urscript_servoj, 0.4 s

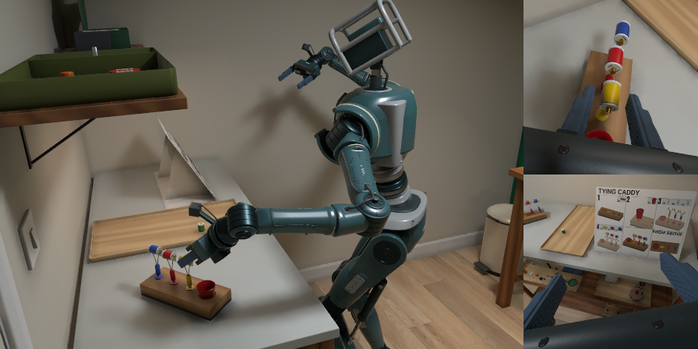R joints 65 79 -33 106 -51 66 -42, 447 -269 1235, 43 80 -42, 90 -41 16, 110. L joints 124 127 -108 86 -75 62 -49, 288 686 974, 77 -3 -64, -5 -100 -1, 38. Torso joints 400. Base. Camera -316 1412 1536, 45 -82 -36, -88 -46 -4
servoj([1.1344, 1.3719, -0.5751, 1.8577, -0.8853, 1.1533, -0.7296]) # right
rq_move(0) # right
servoj([2.1655, 2.2193, -1.8897, 1.4936, -1.3079, 1.0763, -0.8633]) # left
rq_move(168) # left
set_torso([0.400])
set_base([0.000, 0.000, 0.0000])

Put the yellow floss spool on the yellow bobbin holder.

servoj([1.1313, 1.3740, -0.5753, 1.8592, -0.8838, 1.1506, -0.7322]) # right
servoj([2.0808, 2.2470, -1.6255, 1.5338, -1.2963, 1.2681, -0.8020]) # left
set_base([0.000, 0.000, -0.0003])
